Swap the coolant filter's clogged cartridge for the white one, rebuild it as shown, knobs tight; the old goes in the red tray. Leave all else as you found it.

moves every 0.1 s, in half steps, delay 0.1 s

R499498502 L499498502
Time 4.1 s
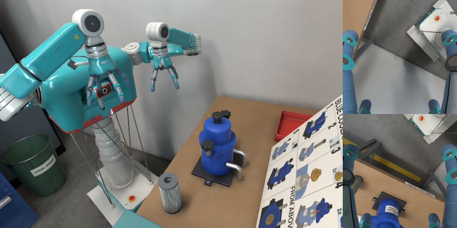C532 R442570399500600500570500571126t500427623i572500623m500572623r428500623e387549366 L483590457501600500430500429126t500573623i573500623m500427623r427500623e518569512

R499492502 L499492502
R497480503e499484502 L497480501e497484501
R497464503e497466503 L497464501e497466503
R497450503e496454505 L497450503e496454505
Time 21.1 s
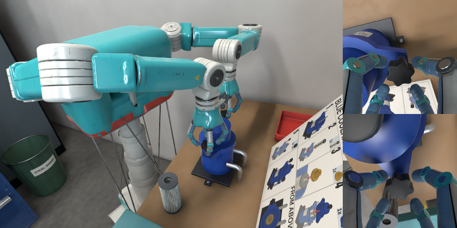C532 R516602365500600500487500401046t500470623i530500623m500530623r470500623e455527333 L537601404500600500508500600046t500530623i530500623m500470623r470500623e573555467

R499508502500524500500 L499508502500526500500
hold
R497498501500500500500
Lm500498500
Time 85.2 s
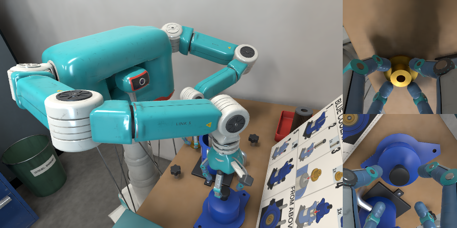C532 R522617339500600500412500547056t500465623i535500623m500535623r465500623e453547327 L509643415500600500600500504027t500521623i526500623m500480623r475500623e566575456

R499538502t500502500i498500500m500498500r502500500 Lt500497500m500505500
R499530502t500511498i486500497m500486497r514500497 Lt500495497i491500497m500508495r509500497
R497520501t500502500i498500500m500497500r502500500 L497494501t500486492i478500491m500522487r522500490
R497508501t500503500i496500499m500495499r504500499 L497480501t500478486i468500482m500531477r532500481
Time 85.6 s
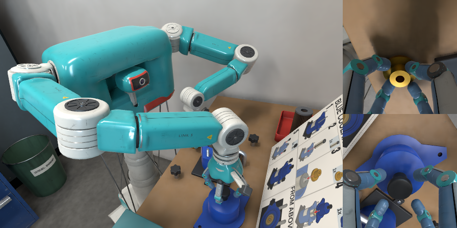C532 R522624338500600500412500547042t500471622i527500621m500527622r473500621e454552328 L509643415500600500600500504021t500518623i519500621m500484623r482500621e566574456

R499500502t500498502i504500502m500504502r496500502 L498462499t500477485m500531477
Rt500500501m500503501 L500442500500496500500i477500485m500530478r523500485
L500424500500492500500i477500486m500530479e511454494
L501406498500490500500e509440489
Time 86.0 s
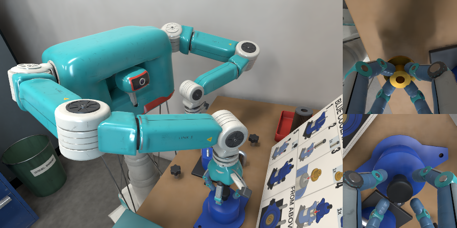C532 R523624339500600500412500547048t500469623i531500623m500530623r469500623e454552328 L509632415500600500600500507019t500517622i517500620m500485622r484500620e568568455

L501394494500490500500e511430490
L511392481500488500500
L519398465500488500500
L532410446500488500500
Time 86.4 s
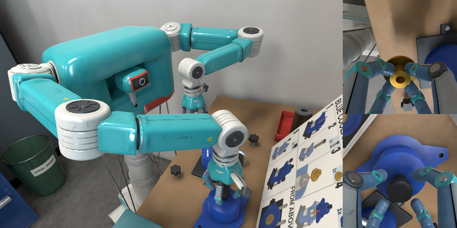C532 R523624339500600500412500547048t500469623i531500623m500531623r469500623e454552328 L511610411500600500599500515019t500517622i517500620m500485622r484500620e570553453

L538422431500488500500
L542432429500488500500
L541436430500490500500
L538444438500492500500
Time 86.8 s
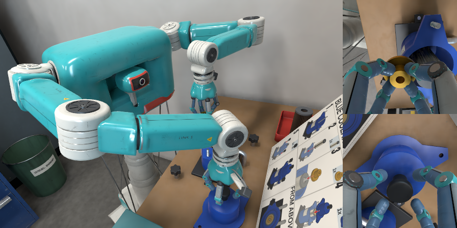C532 R523624339500600500412500547048t500469623i531500623m500531623r469500623e454552328 L520595396500600500597500523019t500517622i517500620m500485622r484500620e568544450

L533454444500492500500
L525482456501492498500
L516508468499494497500
L509522484498496499500
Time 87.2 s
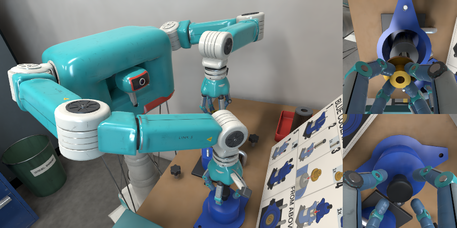C532 R523624339500600500412500547048t500469623i531500623m500531623r469500623e454552328 L526591386500600500596500528019t500517622i517500620m500485622r484500620e566542445

L502522496
L499512502
L497502503
hold
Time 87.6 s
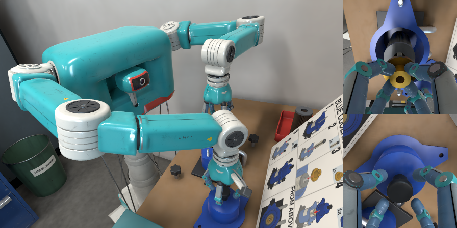C532 R523624339500600500412500547048t500469623i531500623m500531623r469500623e454552328 L526594385500600500596500529019t500517622i517500620m500485622r484500620e566544445

hold
hold
L499500502
L497502501
L497506501
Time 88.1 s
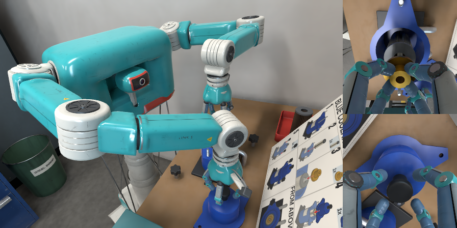C532 R523624339500600500412500547048t500469623i531500623m500531623r469500623e454552328 L526595385500600500596500529019t500517622i517500620m500485622r484500620e566545445

L497506501
L499506502
L499506502
L499508502
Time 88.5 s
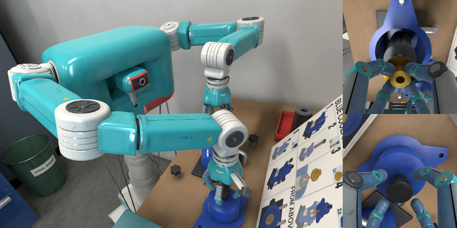C532 R523624339500600500412500547048t500469623i531500623m500531623r469500623e454552328 L526597385500600500596500529019t500517622i517500620m500485622r484500620e566546445

L497508501
L497506501
L499506502
L499508502
